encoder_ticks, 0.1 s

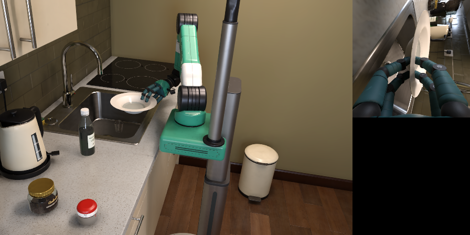R joints 74 43 127 -128 -74 9, 311 -183 246, 57 73 -38, 24 29 93, 0, tips 19 -5 145, 18 8 147, -18 9 148, -18 -7 146. Torso joints 823. Camera -58 1290 953, 12 -88 -47, -98 -17 7
2885,2539,3494,589,1208,2146,0,19,-5,145,18,8,147,-18,9,148,-18,-7,146,823

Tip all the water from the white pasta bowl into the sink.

2878,2527,3490,581,1209,2184,0,19,15,134,18,-32,116,-18,-34,114,-18,30,121,823
